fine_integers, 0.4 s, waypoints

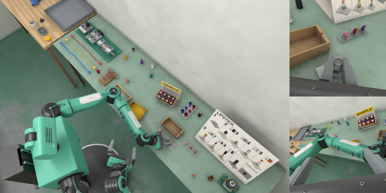R 392 -155 407, 44 79 -43, 70 -60 -40, 110. L 670 -162 50, 77 -29 -56, -35 -94 0, 17. Base. Camera 443 -468 1490, 14 43 -89, 90 -43 -7
39180,-15522,40743,-20684,-6531,-9980,11000,67035,-16187,5030,25963,-4718,13722,1677,0,0,0

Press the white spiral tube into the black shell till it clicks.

39138,-15497,40802,-20686,-6553,-10000,11000,66945,-16078,5664,26120,-4747,13492,14,8,-23,-2
